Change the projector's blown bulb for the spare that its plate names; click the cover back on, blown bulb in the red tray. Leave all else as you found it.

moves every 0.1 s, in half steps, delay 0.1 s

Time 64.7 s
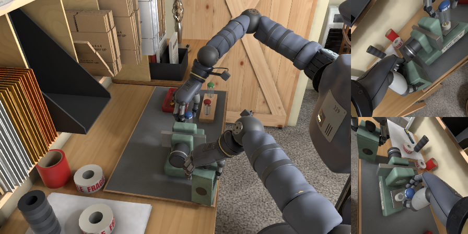C536 R504653454500600500422500437035t516521624i524572625m506572625r490540566l478539559e569597536 L515659394500600500593500464053t515486624i520418625m504418625r487418621l472419610e563612308

hold
Ri500494500
Rt500499500i500494500m500495500
Ri500497500m500501500
Rt501509498i499496499m500496499r500500499
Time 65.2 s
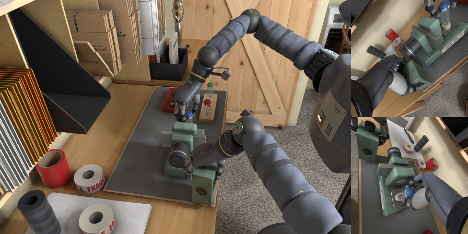C536 R504653454500600500422500437028t515524624i524566626m506567626r490540566l478539559e569597536 L516659394500600500593500464053t515486624i520418625m504418625r487418621l472419610e563612308

Rt502520495i498493497m500493497r500500497l501501498
Rl501501497
R502500500500518500500i499492497m500492497r500500497
R500500500500548500500t501516496i499491498r500500497l501501498e499468484
R500500500500574500500r500500497l501500498e488474473
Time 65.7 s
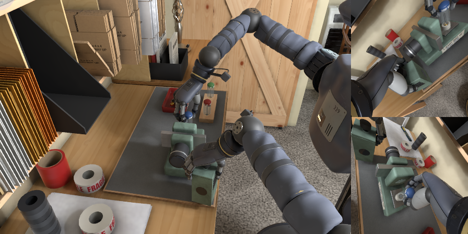C536 R504653455500600500416500446025t515527624i524566625m506567625r490540562l479540556e569597535 L515659394500600500593500464053t515486624i520418625m504418625r487418621l472419610e563612308

R502500500500590500500r500500497l500500498
R500500500500598500500t501517495m499491497r500500497l500500498
R500500500500604500500t502519494i498489496m499489496l500500498
R502500500500608500500t502522493i498488496m499488496r499501498l500501498
R502500500500608498500t502520494m500489496l500501498e460476403
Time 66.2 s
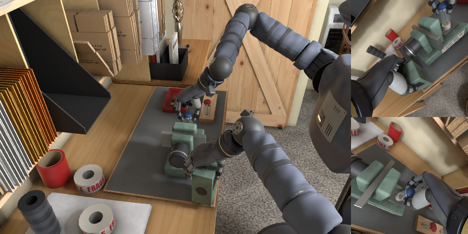C536 R504653454500600500405500532024t515527624i524565625m506567625r491540558l479540553e562589522 L515659394500600500593500464053t515486624i520418625m504418625r487418621l472419610e563612308

R502500502500608498500t502516496i498491498m500491497r500501498e466480402
R504500502502608500500t502519494i498489497m500489496r500501499
R504500500502608500500t502518495i498490497m499490497l500501499
R504500500500606500500t501519494i498489496r500502499
R504500500500600500500t501521493i498487496m499489496e481518441
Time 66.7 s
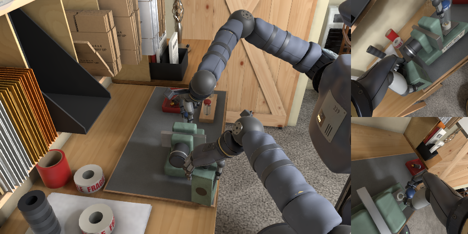C536 R504653455500600500480500598024t516527624i524566626m506567625r490541557l478541551e552586497 L515659394500600500593500464053t515486624i520418625m504418625r487418621l472419610e563612308

R504500500500586498500t501523493m500488495
R504500498498560500500t500513497i499493498m500494498
Rt500501500i500499500m500499500r500499500
R504500500498502500500t500498500i500501500m500501500
R504500498500494500500t500497500i500503500m500503500
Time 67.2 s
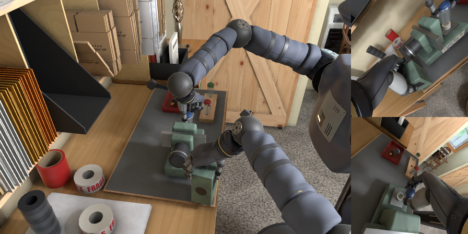C536 R504653455500600500534500594026t516526624i524566626m506568625r490542556l478542551e548591487 L515659394500600500593500464053t515486624i520418625m504418625r487418621l472419610e563612308

R502500498500480500500t500497500i499504500m500504500
R500500500498456500500t500497500m500504500e511480517
R500500502498432500500t500498500i499502500
R502498502500410500500
R502498502500398500500t499500500i500502500r500498502l500499503
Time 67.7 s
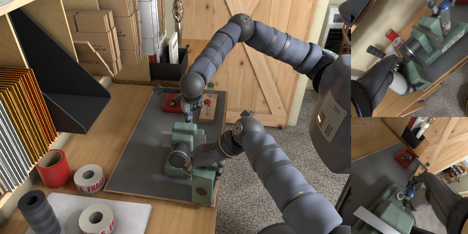C536 R504654454500600500494500600034t516522624i524571626m506572625r490542556l478542551e550588491 L515659394500600500593500464053t515486624i520418625m504418625r487418621l472419610e563612308

R500500502500394500500r500499506 Lt504445476i501532491m500519495r499508499l503502500
R500500500500394500500t499499500i500501500r500499505l501498506e533486582
R502500500498394500500l500499503
R502498500498394500500r500500502l500500503
R502500502500392500500r500500502l500500502 Li498531492l500503500
